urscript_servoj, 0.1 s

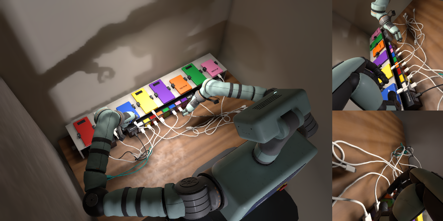R joints 39 40 -45 94 95 -63 -59, 474 -93 882, 42 12 -90, -27 96 0, 10, tips 14 24 91, 14 56 92, 6 37 62. L joints 48 67 -38 103 120 -77 -17, 473 228 1043, 9 2 -100, -26 97 0, 9, tips 15 -24 90, 14 -55 92, 5 -36 62. Torso joints 317. Base. Camera -86 446 2074, 44 -32 -84, -56 -83 2
servoj([0.6735, 0.7018, -0.7899, 1.6368, 1.6508, -1.0959, -1.0323]) # right
rq_move(224) # right
set_thumb([0.014, 0.024, 0.091]) # right
set_index([0.014, 0.056, 0.092]) # right
set_middle([0.006, 0.037, 0.062]) # right
servoj([0.8433, 1.1696, -0.6577, 1.7970, 2.0875, -1.3495, -0.3052]) # left
rq_move(225) # left
set_thumb([0.015, -0.024, 0.090]) # left
set_index([0.014, -0.055, 0.092]) # left
set_middle([0.005, -0.036, 0.062]) # left
set_torso([0.317])
set_base([0.000, 0.000, 0.0000])

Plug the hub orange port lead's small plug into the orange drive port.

servoj([0.7502, 0.6932, -0.8357, 1.5697, 1.9456, -1.3155, -1.2499]) # right
rq_move(225) # right
set_thumb([0.014, 0.023, 0.091]) # right
servoj([0.8444, 1.1695, -0.6578, 1.7961, 2.0883, -1.3504, -0.3051]) # left
rq_move(226) # left
set_thumb([0.015, -0.023, 0.091]) # left
set_middle([0.005, -0.036, 0.063]) # left
set_base([0.000, 0.000, 0.0001])
